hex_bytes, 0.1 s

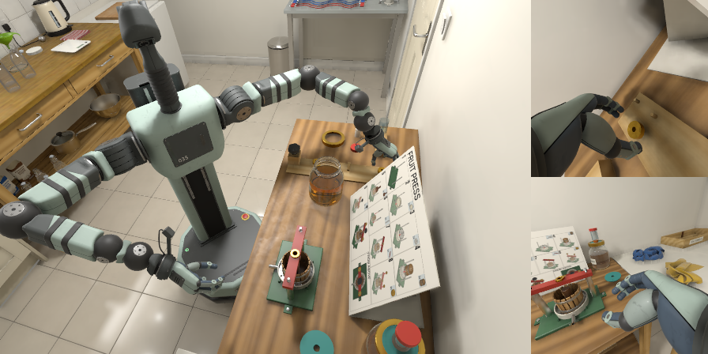R -205 743 344, 72 56 39, 47 1 -88, 30, tips 12 18 104, 20 61 106, 5 61 105, -8 34 55. L 358 843 787, -1 100 0, -93 -1 36, 55, tips 13 -6 104, 20 -73 105, 6 -73 105, -8 -34 55. Base. Camera 894, -7 74 67, 99 10 0

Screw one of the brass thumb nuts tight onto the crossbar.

800800800800800800A06800800800800800800800800800800800800801800821800800800515800800800800800800800800800800800800800800800
